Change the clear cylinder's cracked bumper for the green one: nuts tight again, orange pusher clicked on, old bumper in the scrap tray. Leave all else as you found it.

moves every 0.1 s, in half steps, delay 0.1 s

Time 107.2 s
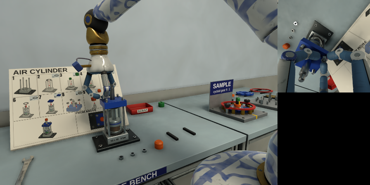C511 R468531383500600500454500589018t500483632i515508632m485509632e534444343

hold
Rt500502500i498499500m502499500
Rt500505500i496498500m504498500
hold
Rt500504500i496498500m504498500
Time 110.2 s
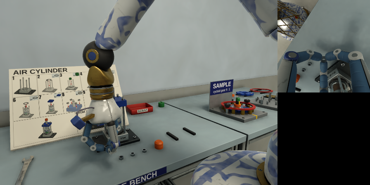C511 R476561348500600500441500581010t500487632i512506632m489507632e531440335

R502530501
R500522500
R500512500
hold
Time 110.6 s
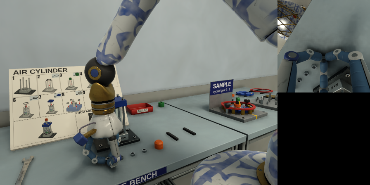C511 R476569348500600500440500580010t500487632i512506632m489507632e527444337

hold
Rm500499500
R499498502t500500501i499500500m500499500
Rt500499500i501501500m499501500
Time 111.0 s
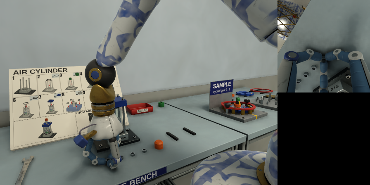C511 R476569348500600500440500580010t500487632i512506632m488507632e527444337

R500494500t500498500i502501500m499501500
R501482498t500497500i503501500m498502500
R500466500t500497500i503501500m497502500
R500444500t500492500i507505500m492504500
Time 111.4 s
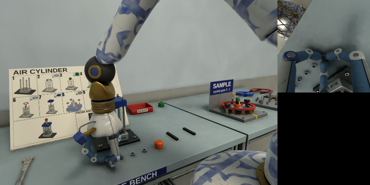C511 R476567348500600500440500580015t500484632i514507632m487508632e528443337

R500422500500502500500t500487501i511507500m488507500
R501404498498504499500t500484503i515509504m485508504
R501392498498506499500t500485508i515509510m485509510
R500388500t500482513i513508512m487508512
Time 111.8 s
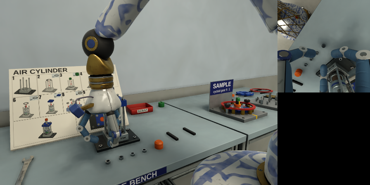C511 R476549348500600500442499581044t500469634i526515634m474515634e536437331

R500388500500504500500t500481511i516509510m484510510
R500388500498506499500t500484505i517510505m483510505
R500388500498506499500t500486501i515509502m485508502
R500388500
